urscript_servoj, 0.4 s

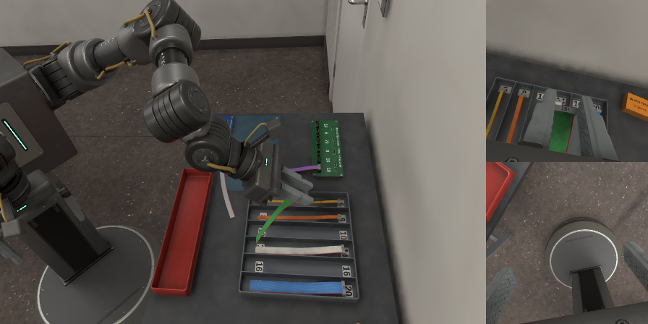R joints 150 -9 -132 96 -28 54 -157, 457 16 226, 0 0 -100, 0 -100 0, 110. L joints 120 26 -121 76 -76 -22 -5, 734 403 212, 60 50 -62, 64 -77 0, 23. Torso joints 630. Camera 992 66 774, -53 41 -74, 69 71 -10
servoj([2.6213, -0.1521, -2.3086, 1.6788, -0.4946, 0.9377, -2.7465]) # right
rq_move(0) # right
servoj([2.0921, 0.4604, -2.1085, 1.3247, -1.3290, -0.3806, -0.0893]) # left
rq_move(201) # left
set_torso([0.630])

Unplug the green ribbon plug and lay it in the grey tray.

servoj([2.6216, -0.1532, -2.3072, 1.6780, -0.4947, 0.9385, -2.7453]) # right
servoj([2.0386, 0.3258, -2.0998, 1.1478, -1.3167, -0.3519, -0.1168]) # left
rq_move(255) # left
